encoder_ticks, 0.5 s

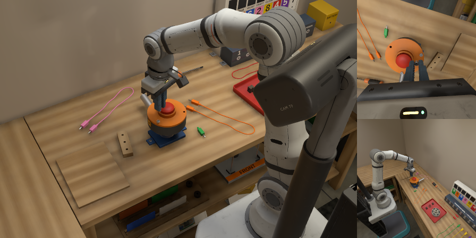R joints -14 12 113 0 54 -5, 492 110 1018, 1 0 -100, -32 95 0, 10. Torso joints 469. Base. Camera -334 593 1920, 59 -39 -71, -53 -84 2
1886,2182,3338,2049,2666,1995,10,469,0,0,2048

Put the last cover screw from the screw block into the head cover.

2001,2166,3398,2046,2623,2093,0,469,0,0,2048
